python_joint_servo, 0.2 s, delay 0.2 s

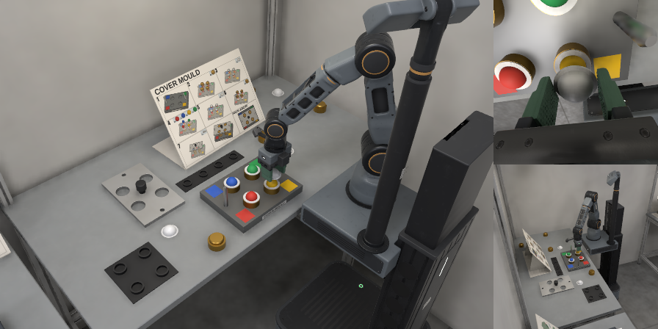R joints -37 7 135 0 38 38, 309 187 983, 1 0 -100, -2 -100 0, 50. Torso joints 544. Base. Camera -421 1027 1967, 54 -53 -65, -70 -72 1
arm.servo_j([-0.646, 0.122, 2.355, -0.005, 0.660, 0.669])
arm.gripper.move(0.050)
torso.move(0.544)
base.move(0.000, 0.000, 0.000)

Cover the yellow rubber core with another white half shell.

arm.servo_j([-0.653, 0.140, 2.352, 0.002, 0.641, 0.671])
arm.gripper.move(0.046)
base.move(0.000, 0.000, -0.001)
